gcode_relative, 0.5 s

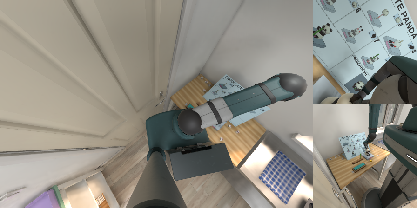R 124 -459 144, -23 -15 -96, 46 -89 2, 0, tips 15 37 124, 16 56 126, 6 44 69. Base. Camera -5 163 1027, 36 -6 -93, -17 -98 0

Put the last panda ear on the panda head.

G91 G1 X-0.9 Y-0.8 Z-6.7
